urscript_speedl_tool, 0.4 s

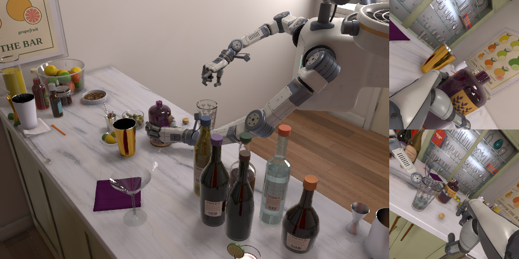R 73 727 1520, -25 94 -22, -73 -34 -59, 29, tips 16 16 107, 16 77 107, 7 43 74, -10 40 66, -21 40 59. L -147 785 1308, -53 -1 85, 85 1 53, 92, tips 18 15 122, 20 -92 126, 4 -91 126, -13 -92 123, -27 -95 107. Camera 870, 0 53 85, 100 0 0

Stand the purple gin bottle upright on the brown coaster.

speedl(in_tool([0.000, 0.000, 0.000, 0.00, 0.00, 0.00]), a=5) # right
rq_move(178) # right
set_thumb([0.000, 0.000, 0.000]) # right
set_index([0.000, 0.000, 0.000]) # right
set_middle([0.000, 0.000, 0.000]) # right
set_ring([0.000, 0.000, 0.000]) # right
set_little([0.000, 0.000, 0.000]) # right
speedl(in_tool([0.000, 0.000, 0.000, 0.00, 0.00, 0.00]), a=5) # left
rq_move(0) # left
set_thumb([-0.010, 0.036, -0.026]) # left
set_index([0.000, -0.046, -0.014]) # left
set_middle([0.000, -0.045, -0.010]) # left
set_ring([0.000, -0.045, -0.010]) # left
set_little([0.000, -0.037, -0.020]) # left
